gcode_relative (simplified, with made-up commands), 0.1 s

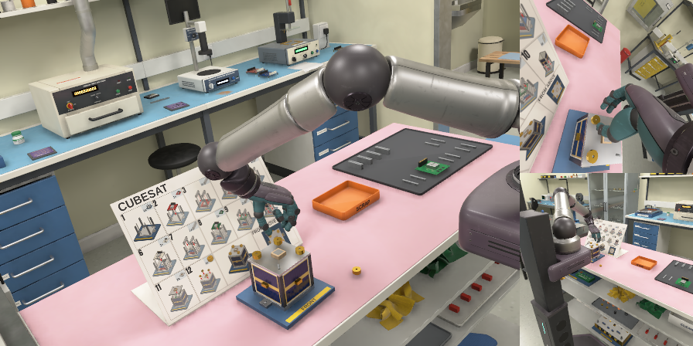R 530 244 1017, 0 -1 -100, -26 -97 1, 28, tips 15 26 124, 24 68 126, 6 69 126, -10 40 66, -21 39 60. Base. Camera -223 833 1585, 73 -55 -41, -64 -75 -14

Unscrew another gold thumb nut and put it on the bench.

G91 G1 X0.0 Y0.0 Z0.0 A0.0 B0.0 C0.0 S27.8
